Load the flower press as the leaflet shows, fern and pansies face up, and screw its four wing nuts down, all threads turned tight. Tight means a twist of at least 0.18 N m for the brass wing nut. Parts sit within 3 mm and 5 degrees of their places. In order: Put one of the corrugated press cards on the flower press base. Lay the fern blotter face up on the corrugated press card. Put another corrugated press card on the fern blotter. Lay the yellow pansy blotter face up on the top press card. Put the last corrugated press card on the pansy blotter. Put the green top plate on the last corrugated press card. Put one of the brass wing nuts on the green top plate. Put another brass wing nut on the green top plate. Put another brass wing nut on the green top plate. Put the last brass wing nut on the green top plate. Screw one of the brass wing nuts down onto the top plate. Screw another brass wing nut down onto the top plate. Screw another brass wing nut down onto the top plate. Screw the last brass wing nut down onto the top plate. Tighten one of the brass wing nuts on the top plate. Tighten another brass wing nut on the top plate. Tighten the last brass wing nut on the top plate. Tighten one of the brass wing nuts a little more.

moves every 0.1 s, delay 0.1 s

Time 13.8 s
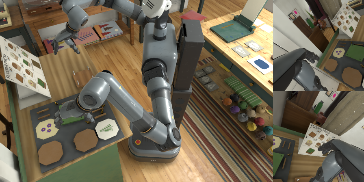C551 R408676455500600500400500504096t517487622i529606623m506607625r482607621e458646541 L446668348499600500600501496096t517513622i529394623m506393625r482393621e530683339

L500500501 B500500573
B500500568
B500500563
B500500557
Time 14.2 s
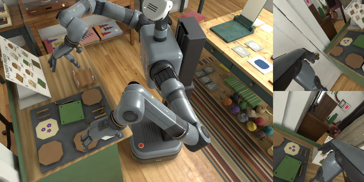C551 R414676427500600500402500482096t517487622i529606623m506607625r482607621e444646521 L473668330499600499598501518096t517513622i529394623m506393625r482393621e557683339

R500499502 B500500552
B500500546
L499500501 B500500539
B500500532
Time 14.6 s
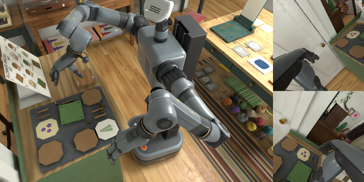C551 R421676408500600500405500468096t517487622i529606623m506607625r482607621e436646505 L494668321500600499595501532096t517513622i529394623m506393625r482393621e577683343

B500500525
R499501501 L499499501 B500500518
B500500511
R499500502 L499499501
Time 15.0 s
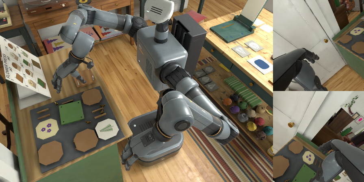C551 R425676400500600500408500461096t517487622i529606623m506607625r482607621e433646497 L503668319500600499592501539096t517513622i529394623m506393625r482393621e587683346

L499500501
hold
hold
hold
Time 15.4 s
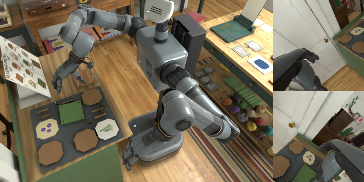C551 R425676400500600500408500461096t517487622i529606623m506607625r482607621e433646496 L504668319500600499592501539096t517513622i529394623m506393625r482393621e588683346

hold
Rt500499499i500502499
Rt500492497i501509496m500505498r500502499
Rt500484492i502516491m500513492r499510495
Rt500480488i502521485m500519487r498516490
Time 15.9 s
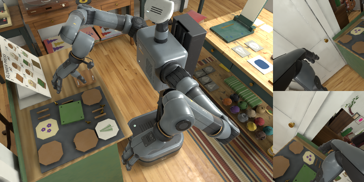C551 R425676400500600500408500461096t517484620i529609622m506609624r482608621e433646496 L504668319500600499592501539096t517513622i529394623m506393625r482393621e588683346

Rt500483488i502518486m500518486r498517488
Rt500490491i501511489m500513489
Rm500507494r499507493
Rr499506494
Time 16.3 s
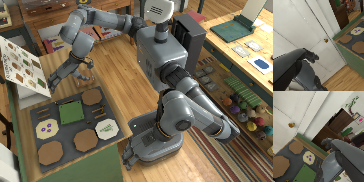C551 R425676400500600500408500461096t517464608i532629608m506629609r480626609e433646496 L504668319500600499592501539096t517513622i529394623m506393625r482393621e588683346

hold
Rr500503498
R502502499499499498500
R506505498499499496500
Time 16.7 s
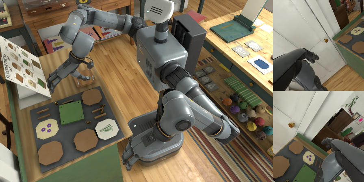C551 R425676400500600500408500461096t517463606i532630606m506631607r479631604e433646496 L504668319500600499592501539096t517513622i529394623m506393625r482393621e588683346

R509508496498498494500e499502501
R514511494497497491500e499502502
R518512493496496488500e498505503
R522514492495496485500e497508503
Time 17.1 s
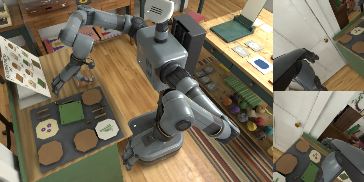C551 R430680398511599497410509457096t517463606i532630606m506631607r479631604e433647497 L504668319500600499592501539096t517513622i529394623m506393625r482393621e588683346

R525514491493497482500e496510504
R529513489492497480500e496510504
R532511489491498477500e496511504
R535507488490500473500e496512505
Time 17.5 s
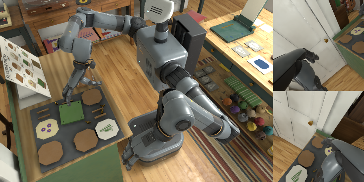C551 R443686393538592488417528451096t517463606i532630606m506631607r479631604e431651498 L503668319500600499592501539096t517513622i529394623m506393625r482393621e588683346

R536503488490502470500e496514506
R535496486489504467500e496515505
R532489485488507463500e496517505
R527479483488511459500e495521508
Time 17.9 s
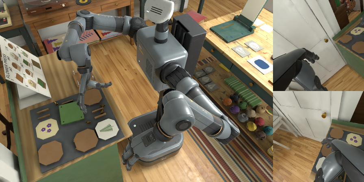C551 R459685387573563473434554448096t517463606i532630606m506631607r479631604e430656500 L504668319500600499592501539096t517513622i529394623m506393625r482393621e588683346

R519471481488515455500e496522506
R508461479489520449500e496525509
R493454478491524443500e497527508
R476449479493527436500e497530508
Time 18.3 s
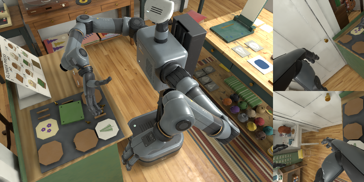C551 R466669377585499447469580449096t517463606i532630606m506631607r479631604e428665503 L504668319500600499592501539096t517513622i529394623m506393625r482393621e588683346

R459451481496529431500
R446460485499528428500
R439473489500526428500
R436489491501524430500
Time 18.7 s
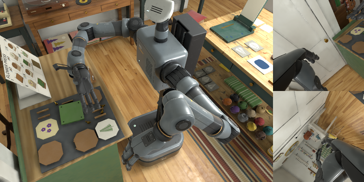C551 R445648369520438424532577445096t517463606i532630606m506631607r480631604e427678504 L504668319500600499592501539096t517513622i529394623m506393625r482393621e588683347

R440505492502522433500
R448521491504521436500
R458535489506521440500e506521479
R470546488508521445500e507520475
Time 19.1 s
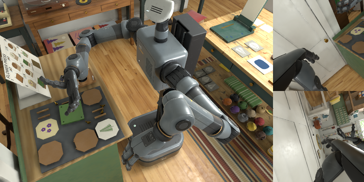C551 R418653365441462429566529431096t517463606i532630606m506631607r480631604e429688501 L503668319500600499592501539096t517513622i529394623m506393625r482393621e588683347

R482556488511520449500
R493563490514520452500
R504573493519519453500
R513577497523516457500
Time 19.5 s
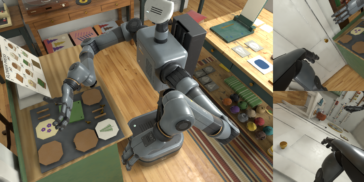C551 R411681361418528450551498414096t517463606i532630606m506631607r480631604e432694490 L503668319500600499592501539096t517513622i529394623m506393625r482393621e588683346

R516572501524512463500
R515561504522506469500
R513549505518502475500e503493488
R510540506515499478500e501490492
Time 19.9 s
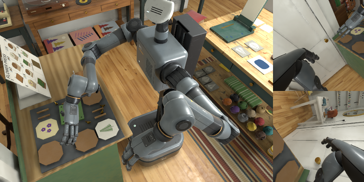C551 R418712363441578479538505408096t517463606i532630606m506631607r480631604e435695480 L504668318500600499592501539096t517513622i529394623m506393625r482393621e588683346

R508531506512498480500e500489494
R507524506508498482500e499491496
R506519505506498484500e499491497
R504515505505498485500e499491497
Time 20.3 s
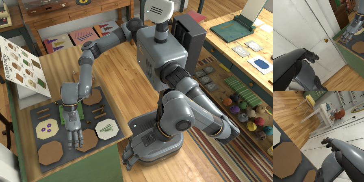C551 R422725366465593492542508410096t517463606i532630606m506631607r480631604e435691478 L504668319500600499592501539096t517513622i529394623m506393625r482393621e588683346

R504510504503499486500e499492498
R503507503502500488500e499493497
R503505502501500490500e499493498
R503504502501500491500e500496499
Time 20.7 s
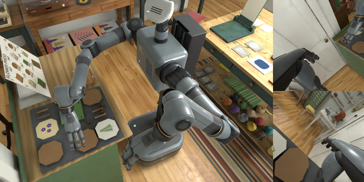C551 R424730367484599496545504411096t517463606i532630606m506631607r480631604e435687477 L504668319500600499592501539096t517513622i529394623m506393625r482393621e588683346

R502501501500500492500e500497499
R502501501500500494500
R501500501500500496500e500498500
R501500501500500497500e500498500
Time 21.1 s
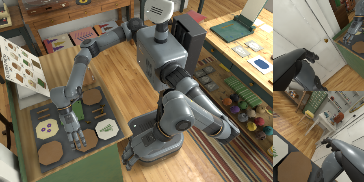C551 R425730368494600496545500411096t517463606i532630606m506631607r480631604e435686476 L504668319500600499592501539096t517513622i529394623m506393625r482393621e588683346

Re500499499
hold
hold
R500507500t500503502i500496503m500496503r500496503
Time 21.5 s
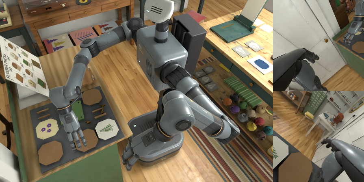C551 R426730368496600496545499411096t517463606i532630606m506631607r480631604e435685476 L504668319500600499592501539096t517513622i529394623m506393625r482393621e588683346

R500515500t500506506i499490508m500491508r501491508
R500523500t500510509r501492507
R499525500t500505505i500498501m500499500
R499522500t500501500i500499501m500498501
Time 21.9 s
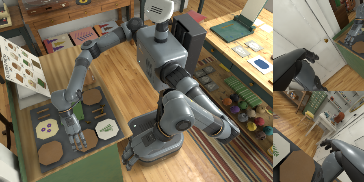C551 R426738368496600497545499411096t517470613i531621613m506624614r480623611e436688476 L504668319500600499592501539096t517513622i529394623m506393625r482393621e588683346

R500516500t500503502i500497503m500496503r500497502
R501509500t500506503i500496502m500497502
Rt500499500i500498501m500499501
Rt500501501i500499501m500500501
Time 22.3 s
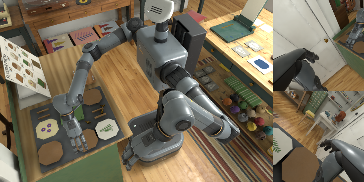C551 R426744368496600497545499411096t517474616i531619615m506621615r481620613e437692475 L504668319500600499592501539096t517513622i529394623m506393625r482393621e588683346

Rt500505502i500495503m500497501
Rt500499500i500499501m500498502
R500501501t500501501i500498501m500498501
R505507504t500498499i500502499m500500501
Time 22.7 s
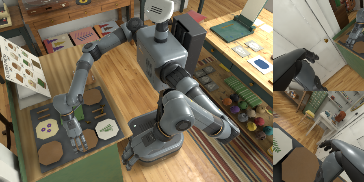C551 R426743368496600496545499411096t517475616i530617616m506620617r481620613e437692475 L504668319500600499592501539096t517513622i529394623m506393625r482393621e588683346

R510514506t500499499e497504509
R512518507501501500500
R511519507
R507517505
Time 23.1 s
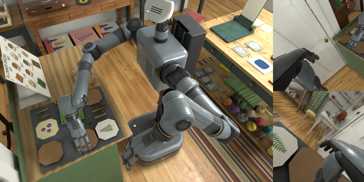C551 R430750370496600497544500410096t517474616i530618616m506620617r481620613e436693478 L504668319500600499592501539096t517513622i529394623m506393625r482393621e588683346

R503514502
R502510500
R501507500
hold
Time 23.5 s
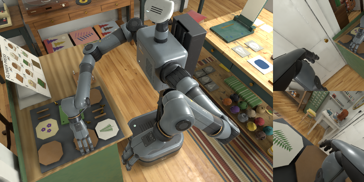C551 R431755371496600497544500410096t517474616i530618616m506620617r481620613e436697479 L504668319500600499592501539096t517513622i529394623m506393625r482393621e588683346

hold
R499500500
hold
Rt500503501i500498502m500497502r500497502
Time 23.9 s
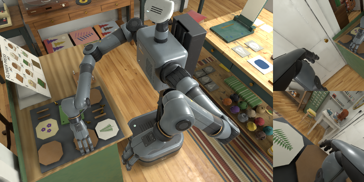C551 R431756371496600497544500410096t517474616i530618616m506620617r481620613e437697479 L504668319500600499592501539096t517513622i529394623m506393625r482393621e588683346

Rt500505502i500496503m500495504r501495503
Rt500505502i499495503m500495503r501495503
Rt500504502i499494504m500494504r500496503
Rt500503501i499495503r500496503
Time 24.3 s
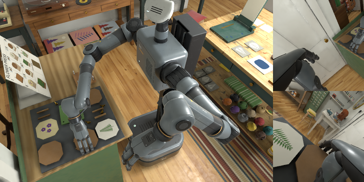C551 R431756371496600497544500410096t517479618i530614619m506615620r481615616e437697479 L504668319500600499592501539096t517513622i529394623m506393625r482393621e588683346

Rr500496503
Rt500499499i500498500m500499499r501493504
Rt500501500m500499499
Rt500504502i500497502m500497501r500495502
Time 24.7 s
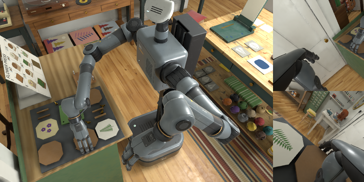C551 R431756371496600497544499410096t517478617i530611620m506612622r482610620e437697479 L504668319500600499592501539096t517513622i529394623m506393625r482393621e588683346

Rt500505502i500497502r500499500
hold
hold
R500500500
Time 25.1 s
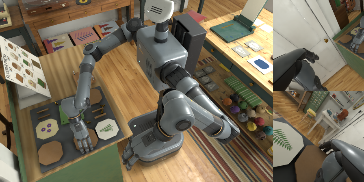C551 R431755371496600497544499410096t517480618i530612621m506612623r482609620e437697479 L504668319500600499592501539096t517513622i529394623m506393625r482393621e588683346

R500495500r500499500
R500488500
R500478500
R500471503
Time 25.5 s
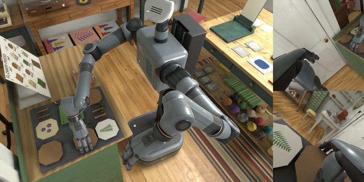C551 R431752371496600497544500410096t517480618i530612621m506612623r482610620e436696480 L504668319500600499592501539096t517513622i529394623m506393625r482393621e588683346

R499466512
R496465525
R492477541500500500500e486491542
R490492553e488495553
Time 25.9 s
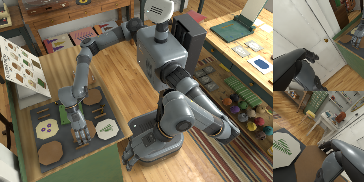C551 R430738378495600497544499410096t517480618i530612621m506612623r482610620e432691486 L504668318500600499592501539096t517513622i529394623m506393625r482393621e588683346

R489500559
R489501559
R490501558
R490501558
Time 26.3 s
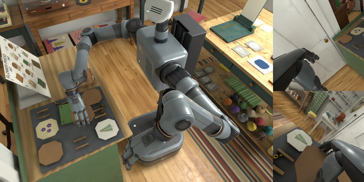C551 R425737403495600497544499410096t517480618i530612621m506612623r482610620e429690509 L503668319500600499592501539096t517513622i529394623m506393625r482393621e588683346

R489501558e510493554
R489501559500501500500e513489551
R489501559e517488550
R489501559e520487546
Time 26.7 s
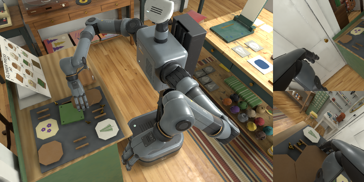C551 R421737428495600496543499410096t517480618i530612621m506612623r482610620e433688532 L503668319500600499592501539096t517513622i529394623m506393625r482393621e588683346

R489501558501500499500e522485542
R489501558e524481539
R489501559
R489501559
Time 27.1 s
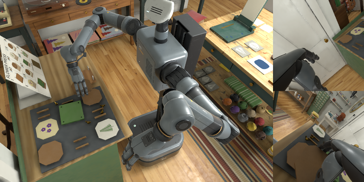C551 R417737449495600497543499410096t517480618i530612621m506612623r482610620e443681551 L504668319500600499592501539096t517513622i529394623m506393625r482393621e588683346

R488501559
R489501557
R490503550
R492506540
